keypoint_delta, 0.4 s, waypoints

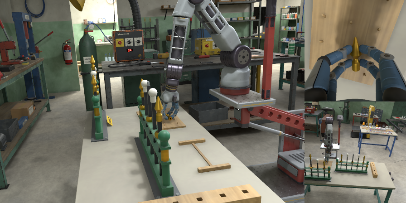R 56 461 1390, -16 97 17, 90 7 44, 13, tips 19 -13 146, 18 16 146, -18 16 146, -18 -13 146. Base. Camera 505, -1 26 96, 100 5 0

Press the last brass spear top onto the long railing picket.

R531365438443473501411477501t500519491i500472486m500473487r500528486 B500500500
